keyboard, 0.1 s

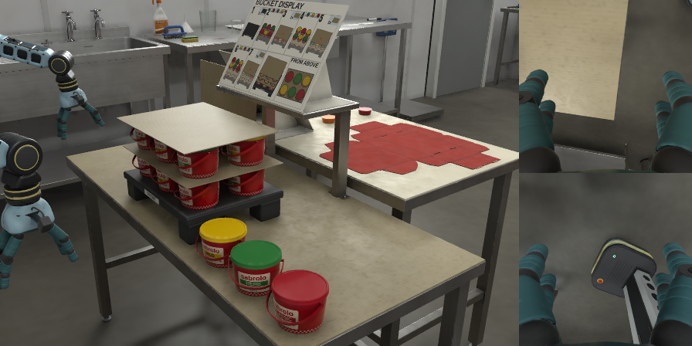R -424 536 892, 0 100 0, -71 0 -70, 112, tips 19 -66 131, 19 66 131, -19 66 131, -19 -66 131. L -594 523 1734, 12 99 9, -78 15 -60, 112, tips 18 66 131, 19 -66 131, -19 -66 131, -19 66 131. Base. Camera 675, 0 37 93, 100 1 0

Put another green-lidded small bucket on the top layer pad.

L> a5 f3 w13 k1 j2
